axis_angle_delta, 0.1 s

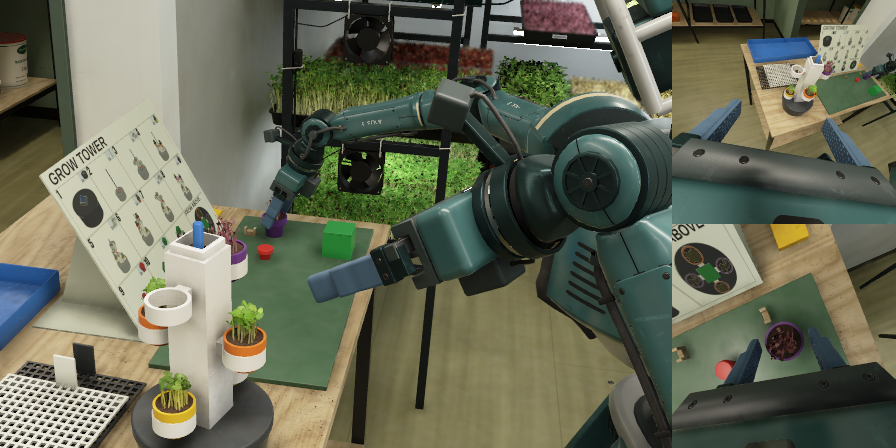R 485 -680 53, 39 -16 -91, -38 -93 0, 64. L 384 271 439, 63 -54 -56, -66 -75 0, 110. Base. Camera 447 863 737, -5 -91 -41, -100 3 4

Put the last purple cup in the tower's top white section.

right gripper: 4.7
